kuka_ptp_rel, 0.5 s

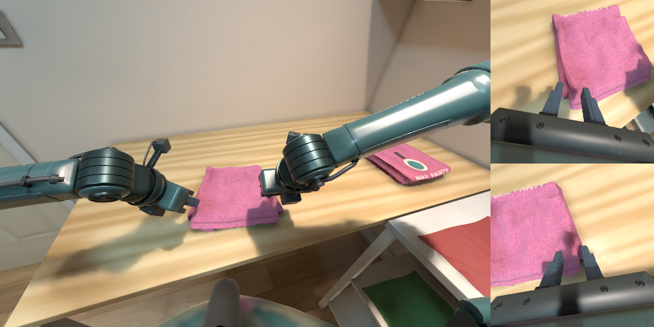R joints 122 34 -123 132 -109 65 -81, 415 -118 860, 48 1 -88, 3 -100 0, 32. L joints 90 53 -91 134 63 -68 56, 413 107 860, 46 -30 -84, -52 -85 2, 32. Torso joints 264. Base. Camera 115 -8 1204, 78 -7 -63, -9 -100 0

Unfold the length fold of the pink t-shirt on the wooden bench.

R: PTP_REL {A1 -2.16, A2 4.69, A3 -3.78, A4 6.51, A5 -12.10, A6 -4.95, A7 -5.25}
L: PTP_REL {A1 -3.20, A2 -1.64, A3 -1.75, A4 4.27, A5 -7.81, A6 -4.97, A7 12.52}
